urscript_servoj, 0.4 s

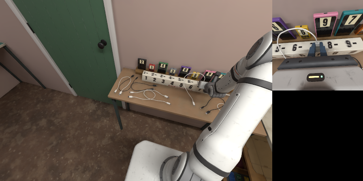R joints 17 37 120 -27 -34 12, 672 -129 92, 82 1 -58, 2 -100 1, 14. Torso joints 480. Base. Camera -6 173 705, 60 18 -78, 30 -95 0
servoj([0.2980, 0.6484, 2.0948, -0.4773, -0.5864, 0.2139])
rq_move(222)
set_torso([0.480])
set_base([0.000, 0.000, 0.0000])

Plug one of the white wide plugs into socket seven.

servoj([0.3020, 0.6643, 2.0882, -0.4884, -0.5832, 0.2248])
rq_move(237)
set_base([0.000, 0.000, -0.0004])
